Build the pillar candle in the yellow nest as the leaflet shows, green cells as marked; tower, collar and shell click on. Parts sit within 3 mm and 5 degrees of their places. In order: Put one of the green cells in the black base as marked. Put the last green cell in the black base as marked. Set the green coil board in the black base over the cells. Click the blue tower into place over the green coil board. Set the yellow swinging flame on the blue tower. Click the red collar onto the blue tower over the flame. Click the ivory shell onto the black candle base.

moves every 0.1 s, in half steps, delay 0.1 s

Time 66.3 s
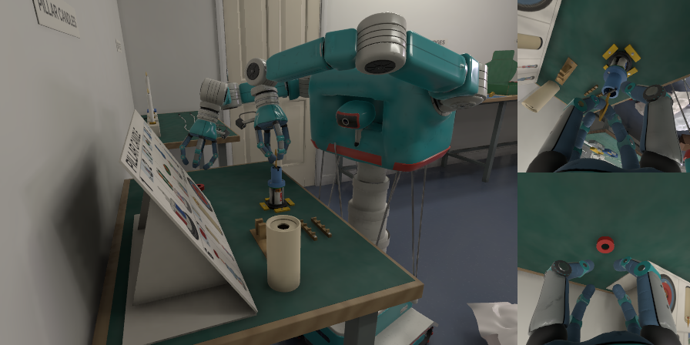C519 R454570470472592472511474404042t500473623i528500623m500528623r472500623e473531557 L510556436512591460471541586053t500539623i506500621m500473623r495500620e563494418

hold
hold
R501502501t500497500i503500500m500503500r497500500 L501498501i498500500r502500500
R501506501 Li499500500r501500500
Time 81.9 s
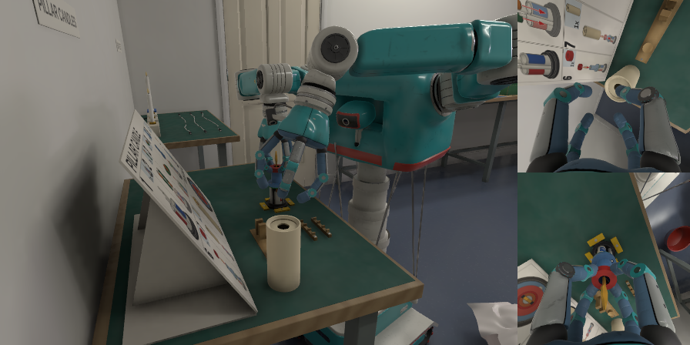C519 R511564438501600499554499416025t500480621i521500621m500519622r482500622e495518509 L510546360463588472507533594048t500531623i531500623m500469623r470500623e601498381

hold
hold
hold
hold
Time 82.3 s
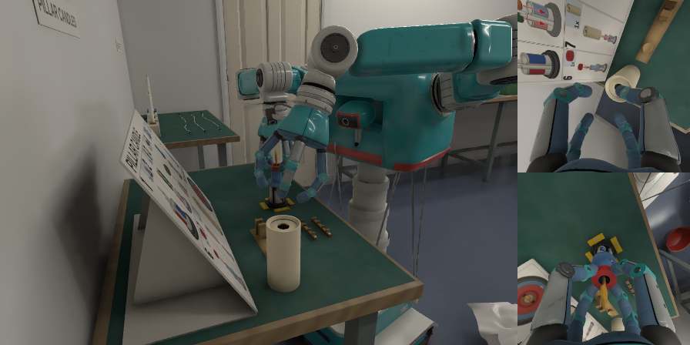C519 R511563438501600500554499416025t500480621i520500621m500519622r482500622e496517509 L510545360463588472507533594048t500531623i531500623m500469623r470500623e601498381

hold
R501500501
R501502501
R501502501
R501500501
hold
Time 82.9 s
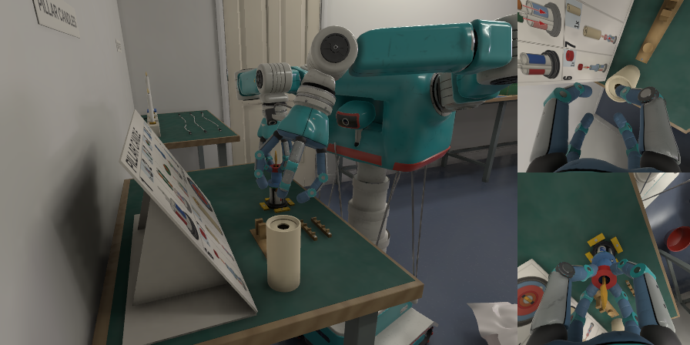C519 R511564438501600500554499416025t500480621i520500621m500519622r482500622e496518509 L510545360463588472507533594048t500531623i531500623m500469623r470500623e601498381

hold
Rt500521488i468500480m500468479r532500479 L501504501t500508500i509500500m500492500r491500500
R501496501t500499500i499500500m500499500r501500500 L501510501t500515500i515500500m500485500r485500500
Rt500498500i501500500m500501500r499500500 L501516501
Rt500498500i502500500m500502500r498500500 L500520503
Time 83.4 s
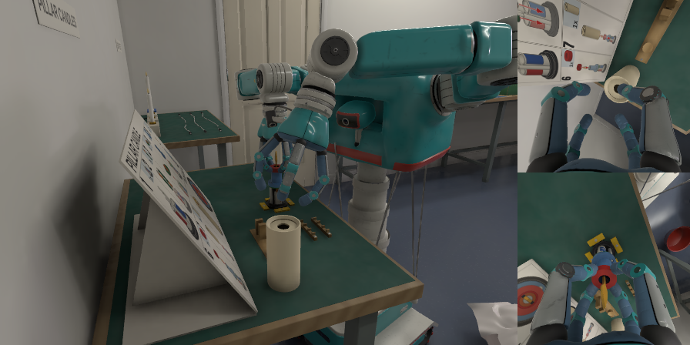C519 R511564438501600500554499416027t500480621i521500622m500520622r481500623e496518509 L510547360463588472507533594060t500537623i536500623m500464623r464500623e601499381

Rt500497499i502500499m500502499r498500499 L501518501
R501496501t500495501i505500500m500507500r492500500 L501512501r498500500
R501488501t500493501i506500500m500508500r490500500 L501504501
R501476501t500496502i505500501r492500501
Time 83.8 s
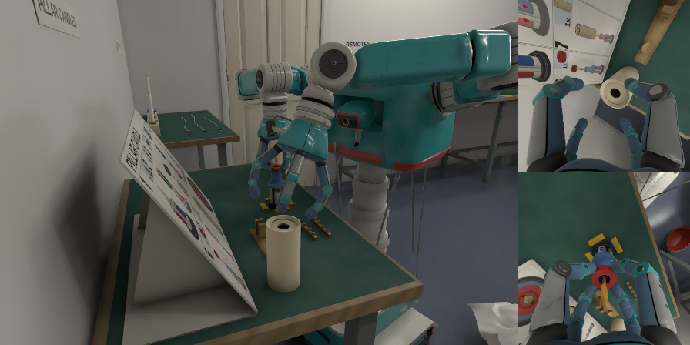C519 R511564438501600500554499416034t500475621i525500622m500523622r478500622e496517509 L510551360463589472507533594078t500546623i545500623m500455623r455500623e601501381

R501460501t500498501
R501448501t500499501
R498442507499500501500
R494442517497500503500
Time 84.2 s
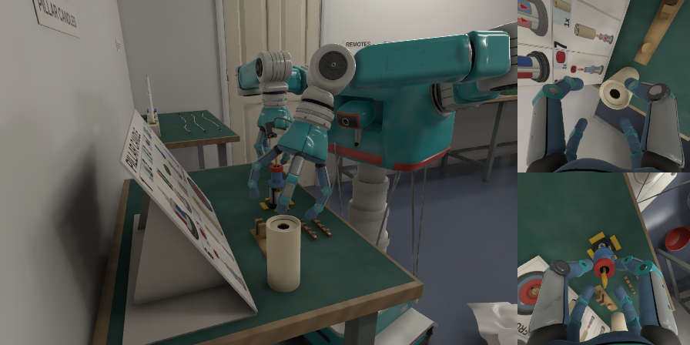C519 R511556438501600500554499416045t500471623i529500623m500530623r470500623e496513509 L510551360463589472507533594078t500546623i545500623m500454623r455500623e601501381

R486450538491500505500 L501498501
R472458558487500509500e447482563
R461470579484500512500e436488587
R458482590481500515500e434498605
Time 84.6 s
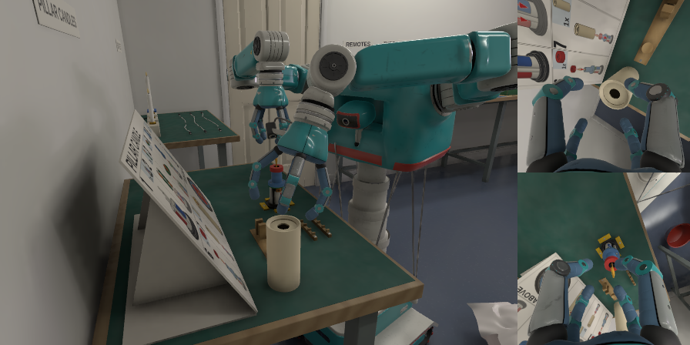C519 R507545446497600494554496416046t500471623i529500623m500530623r470500623e489508517 L510552360463589472507533594078t500546623i545500623m500454623r455500623e601501381

R455492596480500516500
R454498594480500516500
R457506592481500515500
R461510585484500512500
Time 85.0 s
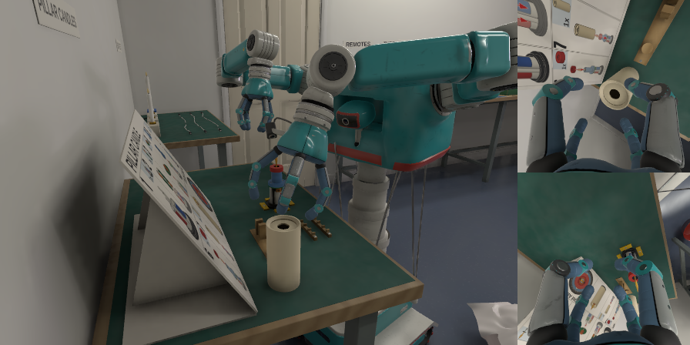C519 R496543466485596478554490417046t500471623i529500623m500530623r470500623e476509542 L509552360463589472507533594078t500546623i545500623m500454623r455500623e601501381

R472510561487500509500
R481508539493500507500
R492502518
hold
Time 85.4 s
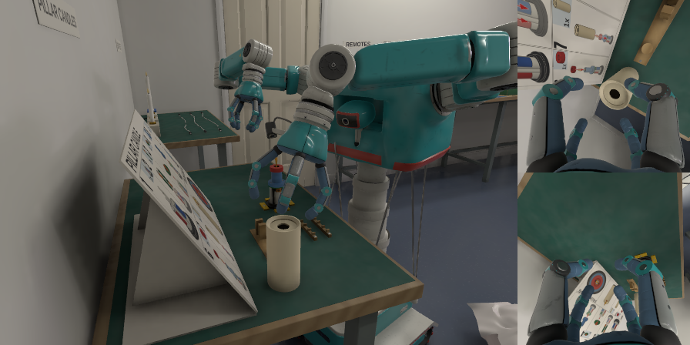C519 R489546480477592468555485418046t500470623i529500623m500530623r470500623e473512561 L510551360463589472507533594078t500546623i545500623m500454623r455500623e601501381

hold
L503504500
R501498501 L503512500
L501520499
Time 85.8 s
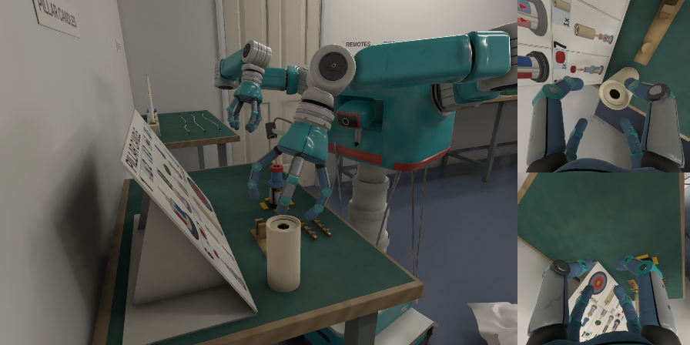C519 R489546480477592469555486418046t500470623i529500623m500530623r470500623e473512562 L510552360463588472507533594078t500546623i545500623m500454623r455500623e601501381

L501526499501500501500
L501530501
L501530501
L501528501
